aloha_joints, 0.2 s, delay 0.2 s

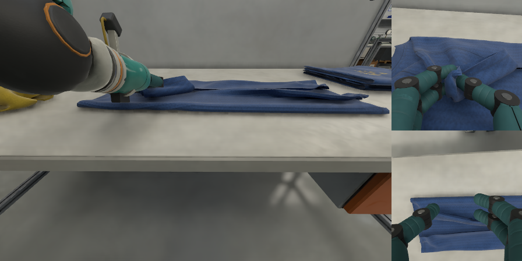R joints 101 85 -46 124 111 -105 -22, 399 -246 991, 0 -1 -100, 1 100 -1, 45, tips 0 -32 146, 12 30 147, -12 31 147. L joints 139 29 -146 134 -164 91 74, 527 119 845, 94 -2 -35, -2 -100 0, 0, tips 0 5 141, 12 -8 144, -12 -7 144. Torso joints 385. Base. Head 0 32. Camera 185 0 930, 85 0 -53, 0 -100 0
[2.433, 0.501, -2.540, 2.332, -2.854, 1.592, 1.297, 0.00, 0.000, 0.005, 0.141, 0.012, -0.008, 0.144, -0.012, -0.007, 0.144, 1.767, 1.478, -0.798, 2.162, 1.929, -1.830, -0.381, 0.36, 0.000, -0.032, 0.146, 0.012, 0.030, 0.147, -0.012, 0.031, 0.147, 0.385, 0.000, 0.000, 0.000, -0.001, 0.560]

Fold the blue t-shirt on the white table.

[2.435, 0.504, -2.534, 2.349, -2.848, 1.601, 1.295, 0.00, 0.000, -0.015, 0.128, 0.012, 0.011, 0.134, -0.012, 0.011, 0.135, 1.766, 1.479, -0.798, 2.162, 1.929, -1.829, -0.381, 0.36, 0.000, -0.031, 0.146, 0.012, 0.030, 0.147, -0.012, 0.030, 0.147, 0.385, 0.000, 0.000, 0.000, -0.001, 0.560]
